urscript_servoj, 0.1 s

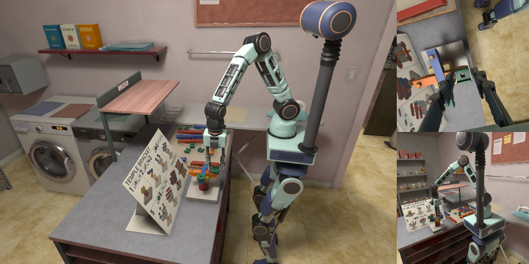R joints -16 26 37 112 -20 48 -29, 334 318 168, 0 0 -100, -100 -5 0, 43. Torso joints 431. Base. Camera 182 1160 844, 22 -84 -50, -97 -24 -3
servoj([-0.2775, 0.4529, 0.6420, 1.9625, -0.3553, 0.8406, -0.5095])
rq_move(175)
set_torso([0.431])
set_base([0.000, 0.000, 0.0000])

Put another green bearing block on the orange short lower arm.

servoj([-0.2466, 0.4130, 0.6609, 1.9471, -0.3193, 0.8877, -0.5416])
set_base([0.000, 0.000, 0.0004])
